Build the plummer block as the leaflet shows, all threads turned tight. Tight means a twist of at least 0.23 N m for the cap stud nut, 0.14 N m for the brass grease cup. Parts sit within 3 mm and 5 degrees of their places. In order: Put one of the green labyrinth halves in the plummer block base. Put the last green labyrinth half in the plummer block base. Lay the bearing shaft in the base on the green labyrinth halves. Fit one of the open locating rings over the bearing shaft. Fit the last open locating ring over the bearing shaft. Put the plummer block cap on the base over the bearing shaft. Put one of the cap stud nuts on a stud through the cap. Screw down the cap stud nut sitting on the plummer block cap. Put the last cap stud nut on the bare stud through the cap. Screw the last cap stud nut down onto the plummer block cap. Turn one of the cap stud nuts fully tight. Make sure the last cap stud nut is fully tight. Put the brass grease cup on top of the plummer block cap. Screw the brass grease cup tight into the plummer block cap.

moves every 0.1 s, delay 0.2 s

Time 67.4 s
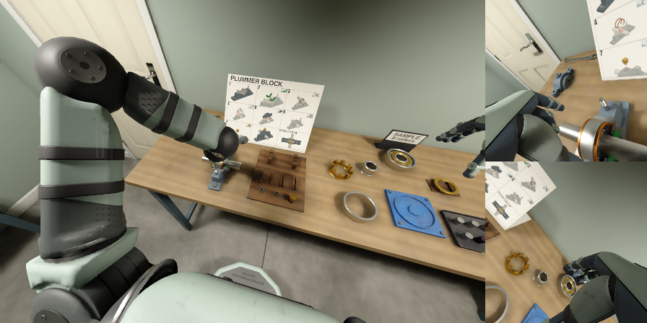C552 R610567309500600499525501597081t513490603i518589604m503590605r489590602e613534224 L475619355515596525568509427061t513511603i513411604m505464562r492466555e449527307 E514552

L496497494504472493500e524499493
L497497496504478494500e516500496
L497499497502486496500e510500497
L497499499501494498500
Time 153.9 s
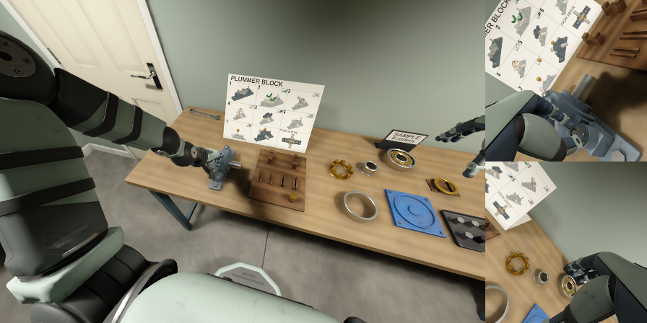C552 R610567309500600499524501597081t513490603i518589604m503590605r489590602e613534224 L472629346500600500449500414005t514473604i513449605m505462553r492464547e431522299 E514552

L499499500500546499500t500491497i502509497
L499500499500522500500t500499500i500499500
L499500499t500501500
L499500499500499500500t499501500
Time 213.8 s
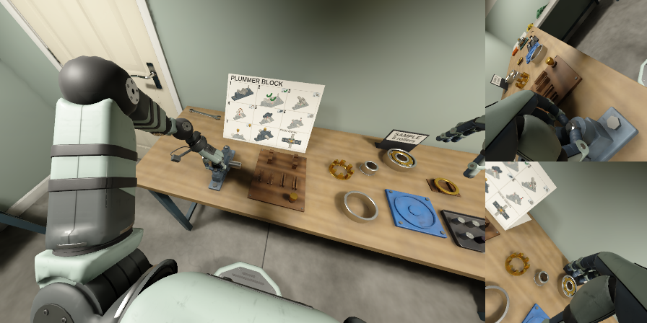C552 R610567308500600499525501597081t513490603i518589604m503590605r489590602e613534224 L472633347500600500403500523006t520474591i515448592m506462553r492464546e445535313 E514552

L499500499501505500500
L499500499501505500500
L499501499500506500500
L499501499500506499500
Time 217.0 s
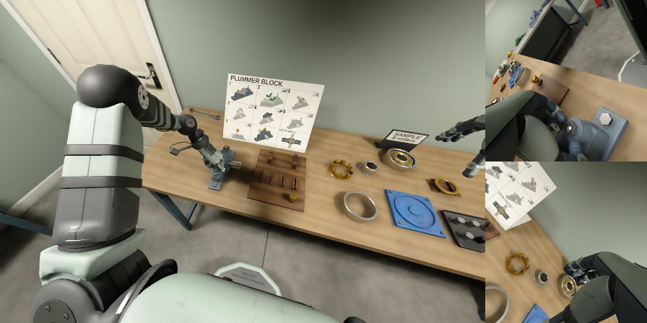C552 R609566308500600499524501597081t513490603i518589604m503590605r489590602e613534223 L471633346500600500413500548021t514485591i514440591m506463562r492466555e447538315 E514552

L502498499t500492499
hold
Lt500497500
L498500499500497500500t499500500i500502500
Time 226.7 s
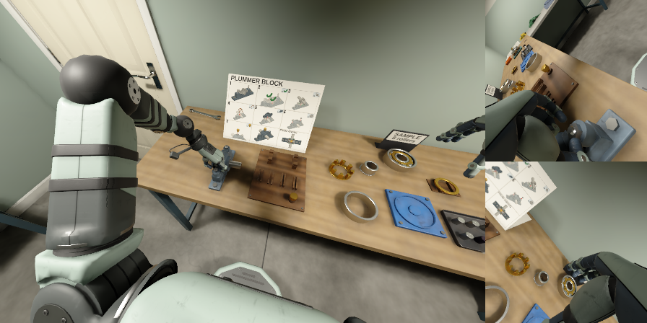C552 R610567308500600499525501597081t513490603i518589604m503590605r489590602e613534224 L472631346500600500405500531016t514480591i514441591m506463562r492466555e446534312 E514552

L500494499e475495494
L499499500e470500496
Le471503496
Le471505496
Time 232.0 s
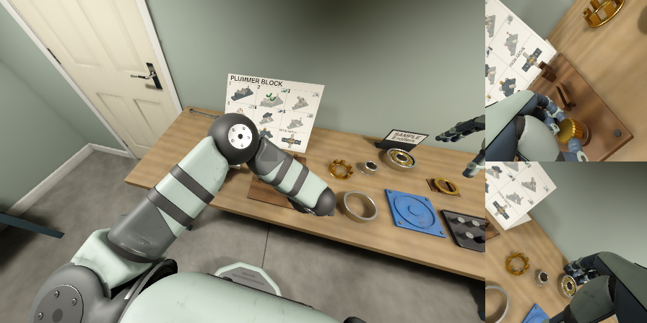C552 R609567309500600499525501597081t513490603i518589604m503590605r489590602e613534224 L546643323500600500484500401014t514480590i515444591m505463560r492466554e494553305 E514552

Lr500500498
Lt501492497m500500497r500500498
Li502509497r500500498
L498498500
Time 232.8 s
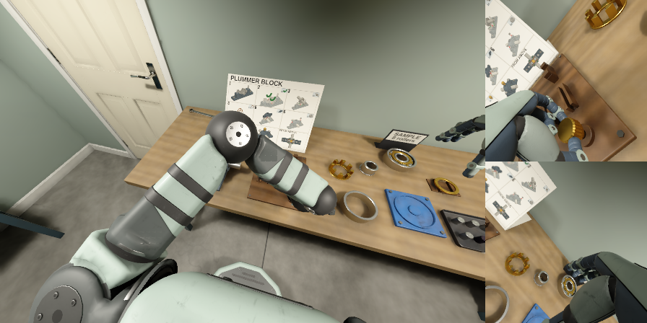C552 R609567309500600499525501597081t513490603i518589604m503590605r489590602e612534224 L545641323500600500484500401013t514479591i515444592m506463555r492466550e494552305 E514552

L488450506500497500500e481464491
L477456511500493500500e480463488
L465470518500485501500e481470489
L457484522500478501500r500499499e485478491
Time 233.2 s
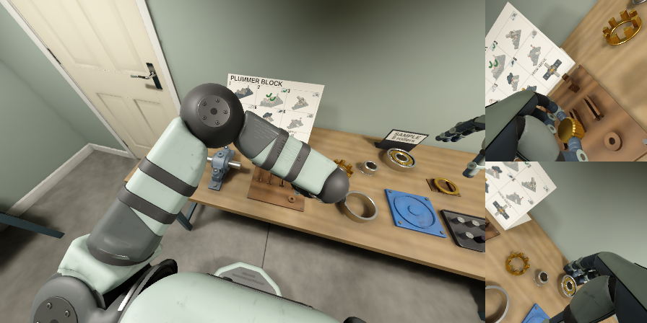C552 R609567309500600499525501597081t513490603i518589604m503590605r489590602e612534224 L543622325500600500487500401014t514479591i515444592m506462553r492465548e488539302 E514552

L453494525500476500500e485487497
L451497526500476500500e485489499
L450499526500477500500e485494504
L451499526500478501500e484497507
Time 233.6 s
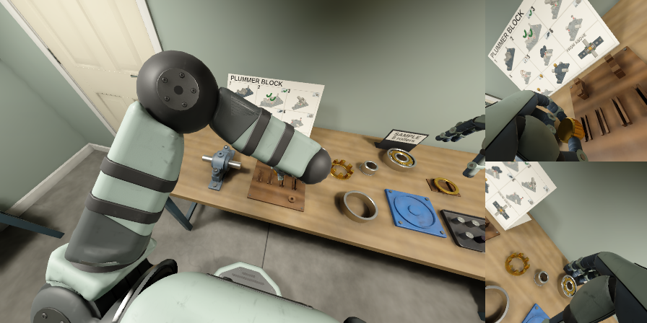C552 R610567309500600499524501597081t513490603i518589604m503590605r489590602e613534224 L528615333500600500512500401014t514479591i515444592m506462553r492465547e480529299 E514552

L451500525500478501500e487497504
L452500525500478500500e488498504
L452499525500477500500e485502509
L452499525500477500500e488504509
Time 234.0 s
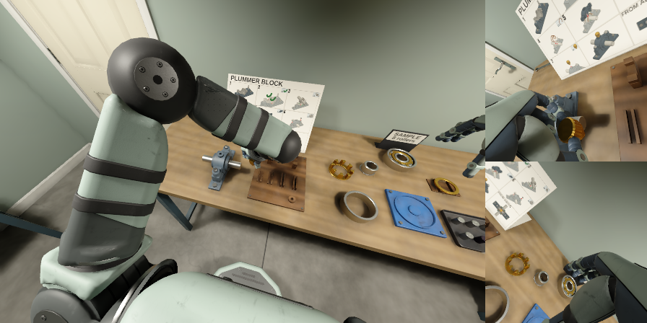C552 R610567309500600499524501597081t513490603i518589604m503590605r489590602e613534224 L505615345500600500548500412014t514479591i515444592m506462553r492464547e473526300 E514552

L451500526500475501500e493504506
L453500525501475501500
L464502518501483500500
L475504512500492500500
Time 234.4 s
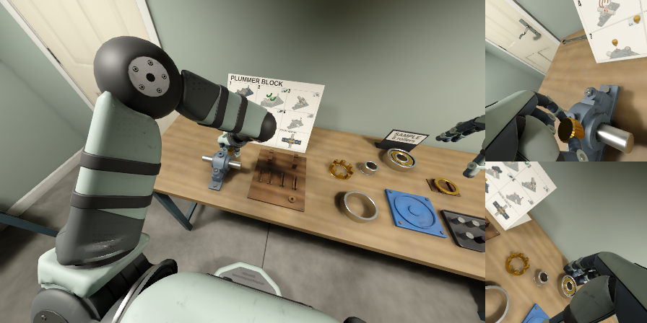C552 R610567309500600499525501597081t513490603i518589604m503590605r489590602e613534224 L487615354500600499572499430014t514479591i515444592m506462553r492464547e468527303 E514552

L487503506
hold
hold
hold
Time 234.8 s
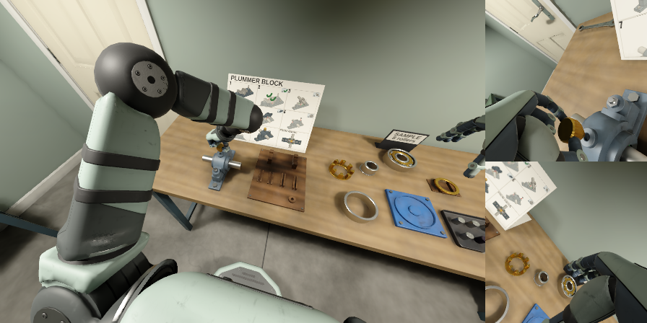C552 R610567308500600499525501597081t513490603i518589604m503590605r489590602e613534223 L476617360500600499582500443014t514479591i515444592m506462553r492464547e465529306 E514552

L499502498500500501500
L498504497500500502500
L498506497
L498506498499500501500
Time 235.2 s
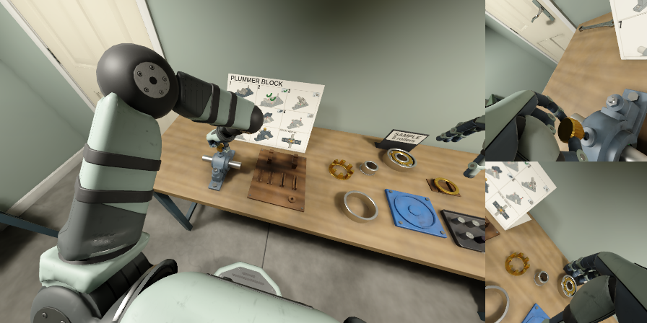C552 R610567308500600499525501597081t513490603i518589604m503590605r489590602e613534224 L476617360499600499582501443014t514479591i515444592m506462553r492464547e465529306 E514552

L498505499
L499504499
hold
hold
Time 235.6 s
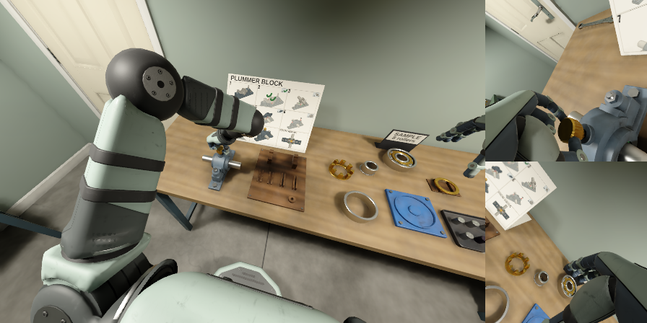C552 R610567308500600499525501597081t513490603i518589604m503590605r489590602e613534224 L476620360497600498582501443014t514479591i515444592m506462553r492464547e466531307 E514552

Lt502493498i501510496r500499500
hold
L499500499500502500500
L499500499501512499500t501495499i501508497
L499500499501524498500t500496499i500507497
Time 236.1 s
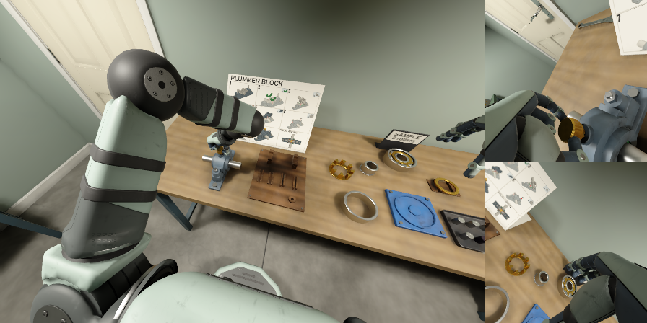C552 R610567308500600499525501597081t513490603i518589604m503590605r489590602e613534224 L476620360497600499582501443014t515479591i515443592m506462553r492464547e466531307 E514552

L499499499500530497500t500497499i500506497
L499499499500533498500
L499499499500543498500t500498499i501505498m500500501r500501501
L499499499500552499500i501506498
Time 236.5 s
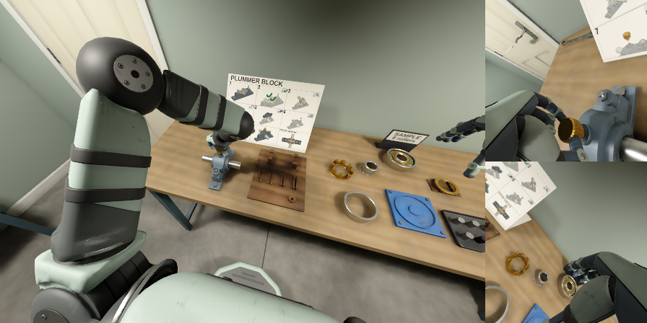C552 R610567308500600499525501597081t513490603i518589604m503590605r489590602e613534224 L476620360499600499563500422014t515479591i514443592m506462553r492464547e459527306 E514552

L499499499501556499500t499497499
L499499499501555499500t499496499i501507497e448501491
L500498499500555499500r500499500e459504492
L500498499500557499500m500500499
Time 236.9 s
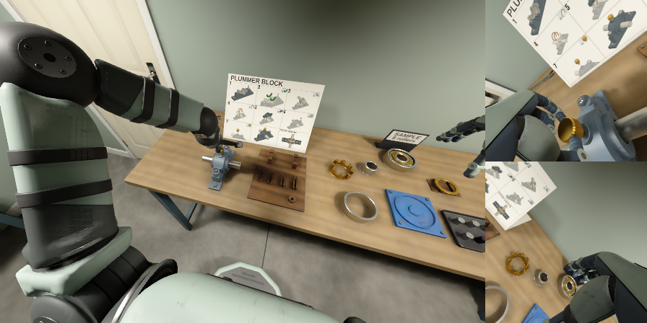C552 R610567308500600499524501597081t513490603i518589604m503590605r489590602e613534223 L476620360499600499499499400014t516479591i514443592m505462553r492464547e437524303 E514552

L500498500501560499500r500499499
L500498500501561499500
L500498499501562499500
L500498499500562499500
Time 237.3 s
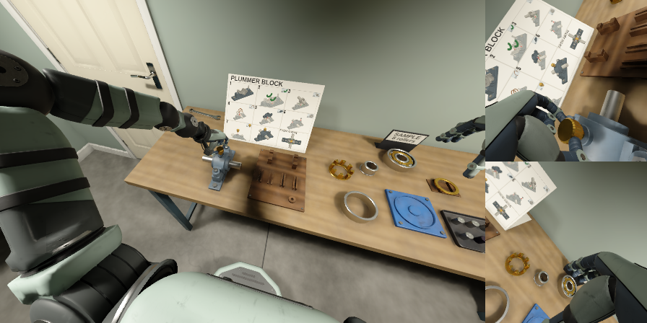C552 R610567308500600499524501597081t513490603i518589604m503590605r489590602e613535223 L476621360499600499427499432014t514479591i514443592m506462553r492464547e422529301 E514552

L500498499500548499500t500498499i500503499
L499498499500524500500t499500500i500501500
L499498499500493500500t499501500i500499500
L499499498500463500500
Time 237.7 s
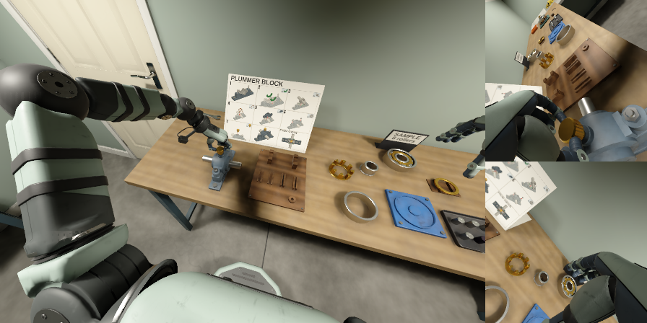C552 R610567308500600499525501597081t513490603i518589604m503590605r489590602e613534223 L476621360500600500400500508014t515479591i514443592m506462553r492463547e426536309 E514552

L498499498500445500500t499501499i500499499
L498499498500439500500t500502500i500499500
L499500498500439501500t500504500i500496500
L499500499500440501500t500503500i499496500
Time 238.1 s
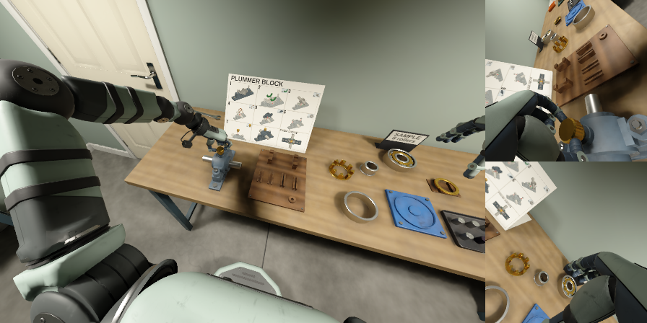C552 R610567308500600499525501597081t513490603i518589604m503590605r489590602e614535223 L476621361500600500405500469016t514481591i514442592m506462553r492463547e422532305 E514552

L499501499500442501500
L500500499500443500500m500501502r500501502
L500500499500443500500t500497500i501503500m500501510r500503509
L499500499500441501500t500494500i501505500e566501505
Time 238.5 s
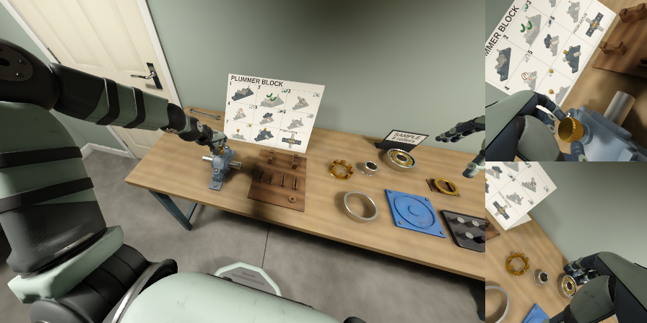C552 R610567309500600499525501597081t513490603i518589604m503590605r489590602e613534224 L476621360499600499462499408022t514484591i513438592m506462553r492463547e431524301 E514552

L499500499500439501500i501505500
L499500499500438501500i500504500
L500500498500445501500t500500499i500501499
L500500498501468500500t501494497i501509496m500500499r500500499
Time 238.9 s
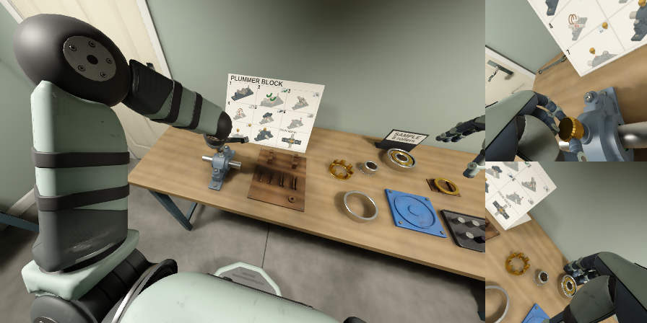C552 R610567309500600499525501597081t513490603i518589604m503590605r489590602e613534224 L476620360500600499543500410015t514480591i514441592m506463562r492466555e456523302 E514552

L499500499500497499500t502486494i503516492m500500497r500500497
L497499499500528499500t502483493i504519490
L498499499500550499500t501487495i503515493m500500497
L498499499500558500500t501485494i503516492m500500497r500500498
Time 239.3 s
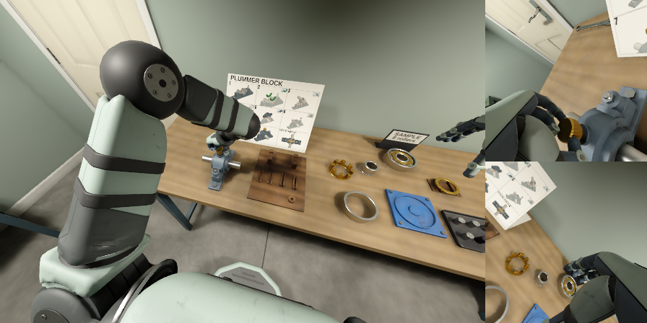C552 R610567308500600499525501597081t513490603i518589604m503590605r489590602e612534223 L476620360500600500579500439013t514479590i514443591m506463561r492466554e467528304 E514552

L499499499500559499500t500487495i503515493r500500498
L499499499500557499500t500488496i503514494m500500497r500500498
L500498499501555499500t499491496i502512495r500500498e434510500
L500498500501556499500t500492496i502511495m500500497r500500498
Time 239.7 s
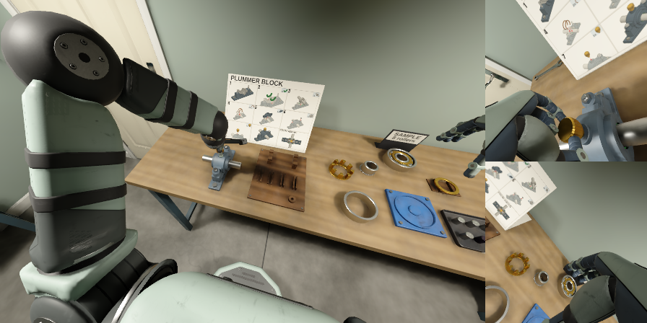C552 R610567308500600499524501597081t513490603i518589604m503590605r489590602e613534224 L476620360500600499516499401013t515478591i514443592m506463558r492466552e448521301 E514552

L500498500500558499500t500494497i501510496r500500498
L500498500501560499500t500495497i502509496m500500498r500499498
L501497500501561499500t499495498i501508497m500499498
L500497499501562499500t499496498i501507497
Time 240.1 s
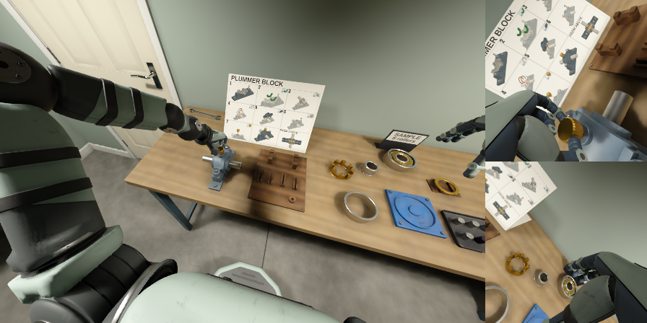C552 R610567308500600499524501597081t513490603i518589604m503590605r489590602e614534223 L476621360499600499440499420013t515478590i514443592m506463555r492466549e425527301 E514552

L500498499501561499500i501506498r500499499
L500498499500543499500t500498499i501503499
Lt500500499i501500500m500501501r500501500
L499498499500486500500t500501500i500499500r500501501
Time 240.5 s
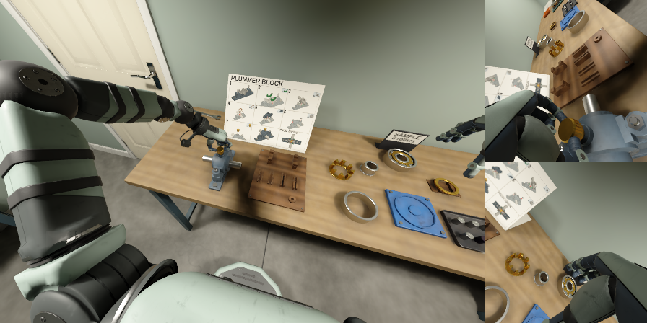C552 R610567308500600499525501597081t513490603i518589604m503590605r489590602e613534223 L476621360500600500400500496014t514479591i514443592m506462553r492465548e425535308 E514552

L499499499500459501500
L499499498500443501500t499501500i499499500
L499499497500439501500t500502500i500498500
L499500498500440501500t499505499i499496499e507483488
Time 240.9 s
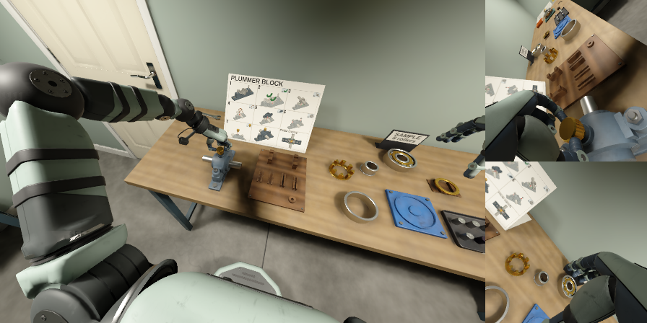C552 R610567308500600499525501597081t513490603i518589604m503590605r489590602e613534223 L476621361500600500401500485015t515480591i515442593m506463554r492466548e424534306 E514552

L499500499500441501500t500503500i500496499
L499501500500443500500m500500501r500500501
L499500499500445500500i500499500m500500504r500500504
L499500498500445501500t500497500i500504500m500500509r500500507
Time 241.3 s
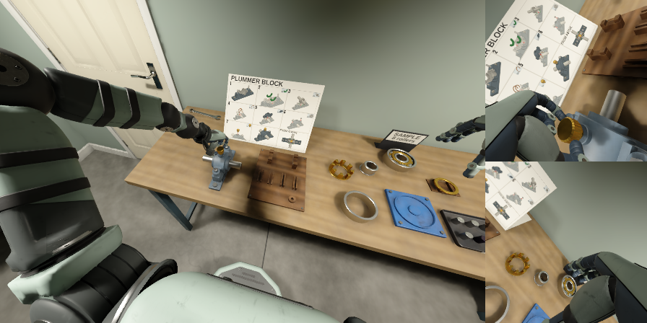C552 R610567309500600499525501597081t513490603i518589604m503590605r489590602e613534224 L476621360499600499438499421019t514483590i514439592m506463554r492466548e426526301 E514552

L499499499500442501500t500495500i500505500
L500500499501439501500t500495500i500505500r500500504
L500500499501438501500i500504500
L500500498500447500500t500500499i500502499
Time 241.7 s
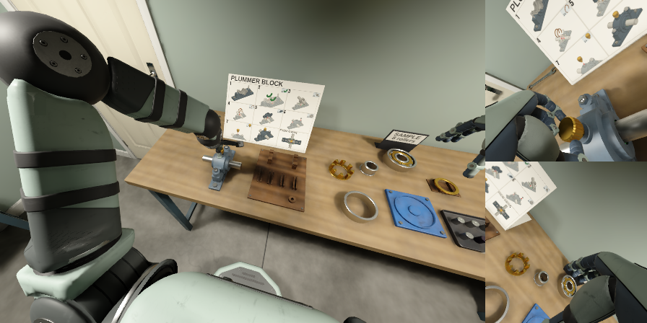C552 R610567309500600499525501597081t513490603i518589604m503590605r489590602e613534224 L476621360500600499524499403017t514482591i514440592m506463561r492466554e450522302 E514552

L499500498500470500500t501494497i502509496m500500498r500500498
L498500498500490500500t501486494i503516491m500500497
Lt502483493i504519490r500500497
Lt501484494i503517492m500500497
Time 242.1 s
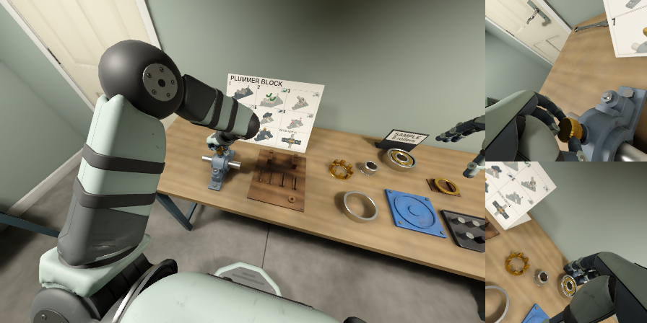C552 R610567308500600499525501597081t513490603i518589604m503590605r489590602e612534223 L476621360500600500581500442014t514479590i514442591m506463562r492466555e468528304 E514552

L498499498500510500500m500500497r500500498
L497500499500533500500t501486494i503516492r500500498
L497500499500552499500t501487495i503515493m500500497r500500498e456482494
L497500499500559499500t501489496i503514494r500500498
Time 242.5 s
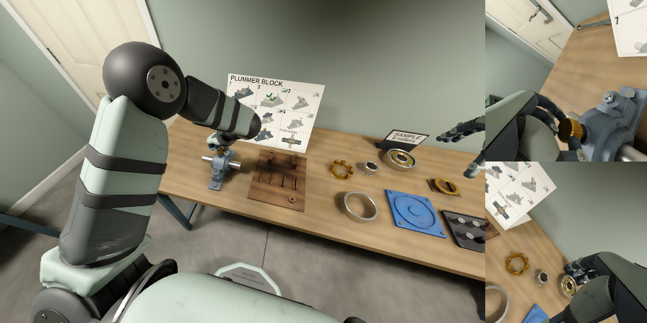C552 R610567308500600499525501597081t513490603i518589604m503590605r489590602e613534223 L476620360500600500580500439013t515478590i514443592m506463558r492466552e467528304 E514552

L498499499500560499500t500490496i502512495m500500498r500500498
L499499499500558499500t499491496m500500498r500500498
L499499499501556499500t499492497i501511496m500500498r500499498
L499498499501556499500t499493497i502510496m500500498
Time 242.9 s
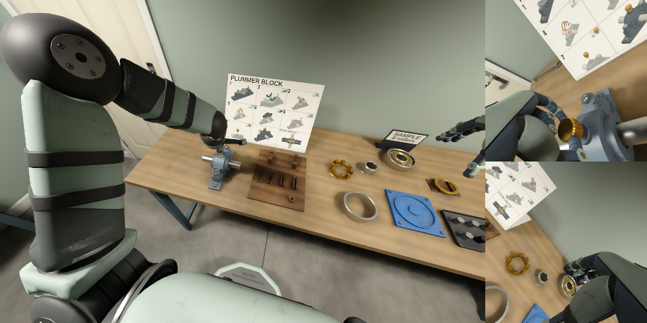C552 R610567308500600499524501597081t513490603i518589604m503590605r489590602e613534224 L476621360499600499514499401013t515478590i515443592m506463556r492466550e447522302 E514552

L500498500501558498500i501509496m500499498r500499499
L500498500501561498500t499494498r500499499
L500498500501562498500t500494498i502508497
L500498500501562499500t500495498
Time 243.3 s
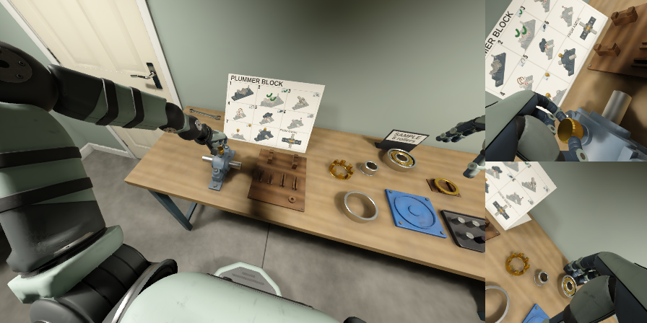C552 R610567308500600499524501597081t513490603i518589604m503590605r489590602e613534224 L476621360499600499447498415013t515478590i514443592m506463554r492465548e425527301 E514552

L500498500501560499500t500496498i501506497
L500498500501542499500t500498499i500503499
L499498500501516499500t499500500i499500500
L499498499501483499500t499501500i500499500
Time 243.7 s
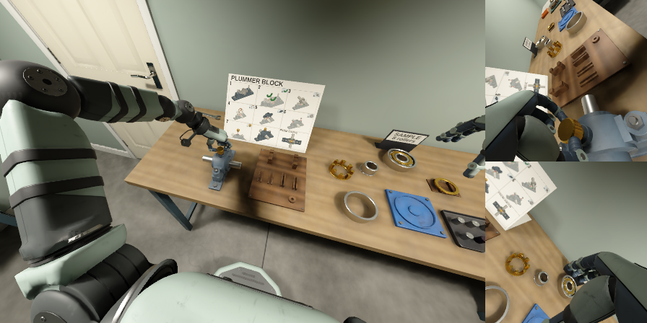C552 R610567308500600499525501597081t513490603i518589604m503590605r489590602e613534224 L476621360499600499400499498014t515479591i515443592m506462552r492464547e425535308 E514552

L499498499500456500500i500499500e480488483
L499499499500442500500t499502500i500499500
L499499498500439500500t499503500i499498500
L499500498500440501500t499504500i499496499
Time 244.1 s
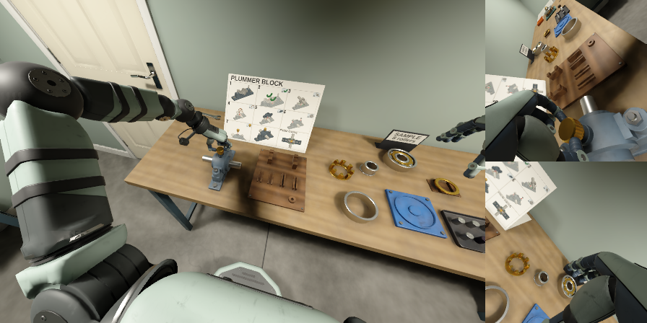C552 R610567308500600499525501597081t513490603i518589604m503590605r489590602e613534223 L476621361500600500401500483016t514480591i514442592m506462552r492464547e423534306 E514552

L499500499500441501500t500502500
L500500499500443501500e541484501
L500499499500446500500m500501504r500501504
L499500499500446500500t500497500i500503500m500501510r500502508
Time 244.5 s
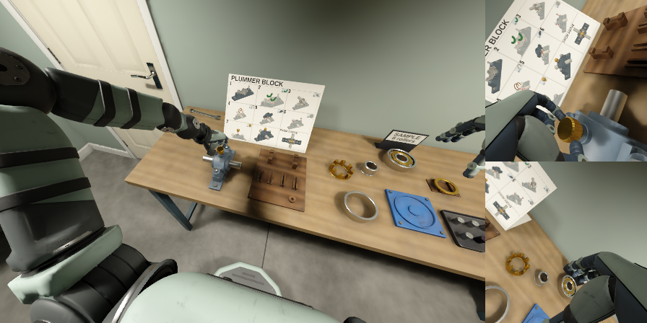C552 R610567309500600499524501597081t513490603i518589604m503590605r489590602e613534224 L476621360499600499449499414021t514483591i514438592m506462552r492464547e427526301 E514552

L499500499500443501500t500495500i500505500
L499500499500441501500
L499500499501439501500i500504500
L499500498501448501500t500501499i500502499
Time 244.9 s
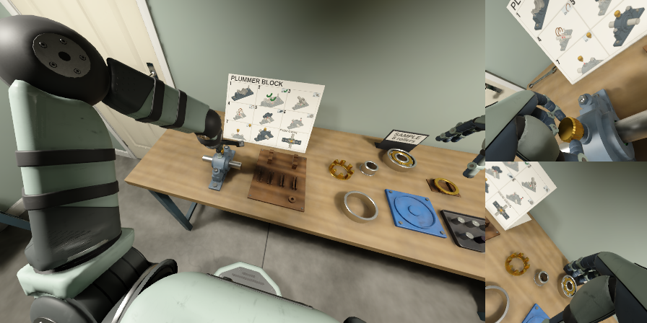C552 R610567309500600499525501597081t513490603i518589604m503590605r489590602e613534224 L476621360500600499526499403017t514481591i514440591m506463560r492466554e450523303 E514552

L500500498500471500500t501493497i502509497m500500498r500500499
L498500499500500499500t502485494i503516492m500500497r500500497
L497500499500531499500t502482492i504519490e475489497
L497499499500551499500t501484493i503517491m500500497
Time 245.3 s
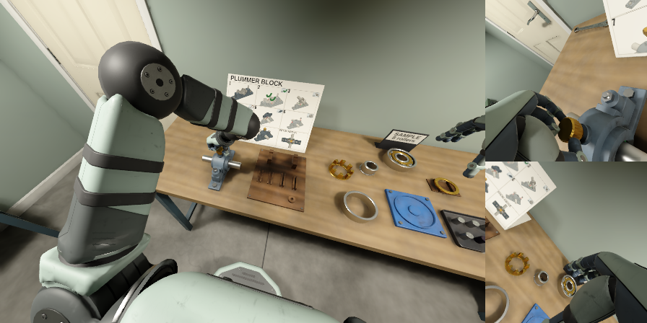C552 R610567308500600499525501597081t513490603i518589604m503590605r489590602e612534223 L476621360500600500581500441014t514479590i514442591m506463562r492466555e467529305 E514552

L498499499500559499500t501483493i503518491m500500497r500500498
L498499500500559499500t500485494i503516492r500500498
L499499500501557499500t500487494i503515493m500500497r500500498
L499499500501555499500t500488495i503514494r500500498e444507496
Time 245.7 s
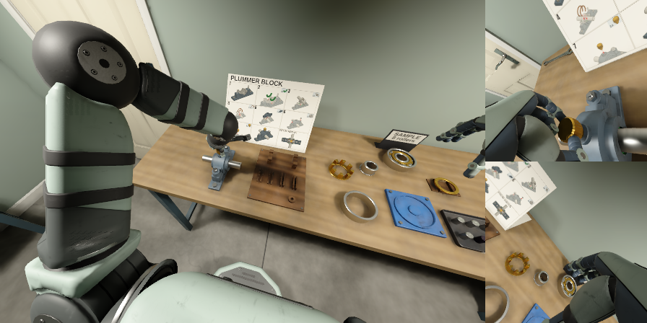C552 R610567308500600499524501597081t513490603i518589604m503590605r489590602e613534224 L476621360500600499534499406013t515478590i514442591m506463558r492466552e451523303 E514552

L500499500501556499500t500489495i503513494m500500498r500500498
L500498500501558499500t500491496i502512495m500500498r500500498
L501498500501561499500i501511495m500500498r500499498
L501498500501562499500t500492497i501510496
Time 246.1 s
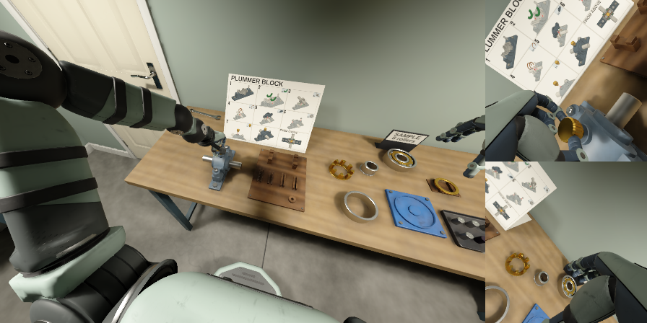C552 R610567309500600499524501597081t513490603i518589604m503590605r489590602e613534224 L476621360499600499456499410013t515478590i515443592m506463555r492466550e429525301 E514552

L500498499501561499500t500492497i501509496m500499499
L500498499501560499500t500494498i501507497r500499499
L500498499501541499500t500497499i500503499
Lt500501500i501500500m500501501r500501500
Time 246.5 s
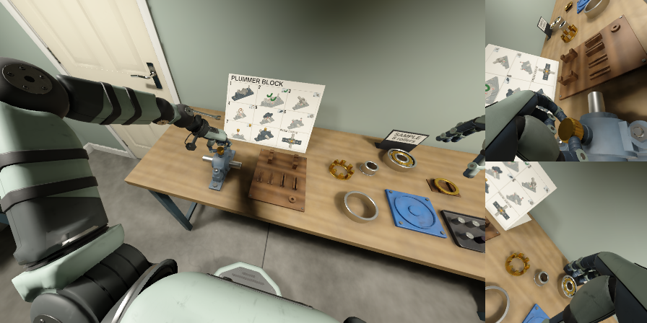C552 R610567308500600499525501597081t513490603i518589604m503590605r489590602e614534224 L477621361500600499403499477013t515479591i515443592m506463553r492465548e423533306 E514552

L499498499500483500500i500499500r500501501
L499499499500456501500t499501500
L499499498500442501500t499501500i499499500
L499500497500438500500t500503500i500498500
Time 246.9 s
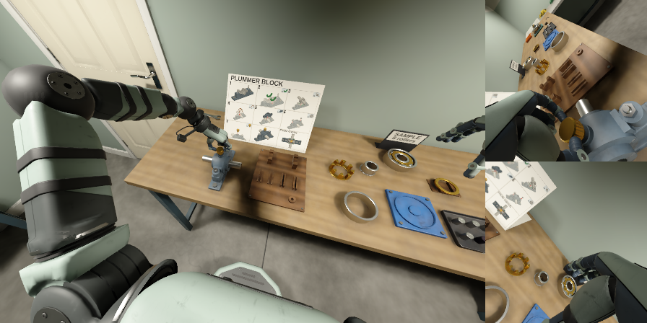C552 R610567308500600499525501597081t513490603i518589604m503590605r489590602e613534223 L476621360500600500400500503015t515480591i515442592m506463554r492465548e425536309 E514552

L499500498500439500500t500504499i500496499
L499500499500441501500t500503499
L499500499500443501500t500501500
L500500499500445500500m500500503r500501503
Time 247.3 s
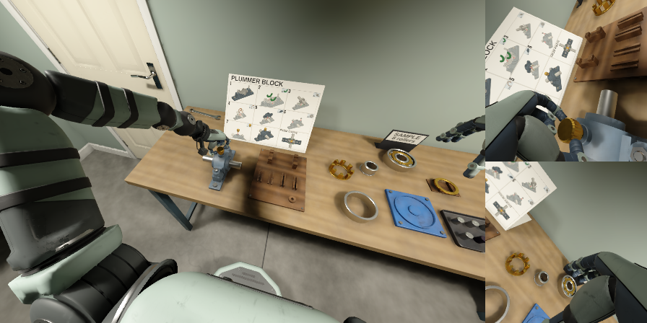C552 R610567309500600499524501597081t513490603i518589604m503590605r489590602e614534224 L476621360500600500432500427018t514482591i514440592m506463554r492466548e424527302 E514552

L500500499500445500500t500497500i500503500m500500508r500501507
L499500499500442501500t500495500i500504500
L499500499500439501500t500495500i500504501
L499500499500438501500i500504500e553522511
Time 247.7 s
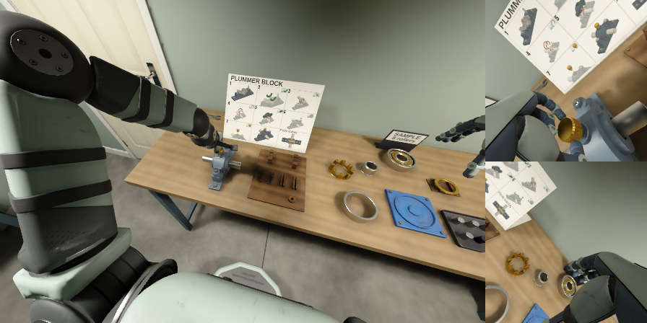C552 R610567309500600499525501597081t513490603i518589604m503590605r489590602e613534224 L476621360500600499506499400020t514483591i514438591m506463557r492466551e446521301 E514552

L500500498500449500500t500501500i499500500
L499500498500472500500t500496498i501506497m500500499
L498500498t501488495i502514493m500500497r500500498
Lt501486494i503515493
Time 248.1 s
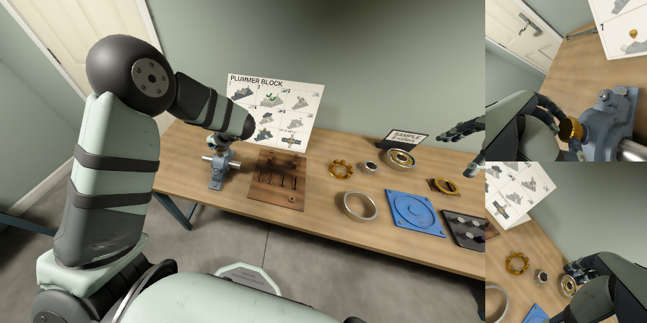C552 R610567309500600499525501597081t513490603i518589604m503590605r489590602e613534224 L476621360500600500577500436015t514479591i514441592m506463562r492467555e466527304 E514552

Lt501491497i502510496m500500497r500500497
L498499498500512500500t501487496i502513495m500500497
L498499499500535499500t501486495i502514494r500500498
L498500499500553499500t501485494i503516493m500500497r500500498
